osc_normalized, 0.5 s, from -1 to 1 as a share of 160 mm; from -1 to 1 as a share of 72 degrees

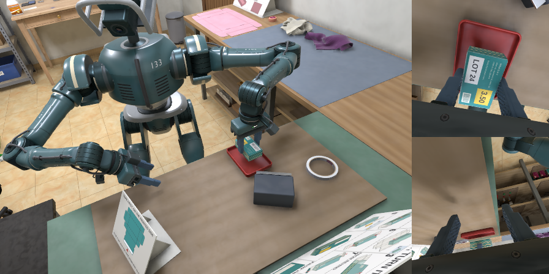R 410 -18 51, -15 65 -75, -98 -22 0, 66. L 393 304 73, -6 -1 -100, 24 -97 0, 50. Base. Camera 1005 97 693, -74 9 -66, 20 98 -9

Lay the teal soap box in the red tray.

[0.000, 0.000, 0.000, 0.000, 0.000, 0.000, -0.20, 0.005, -0.005, -0.198, 0.000, 0.000, 0.000, 0.28, 0.000, 0.000, 0.000]
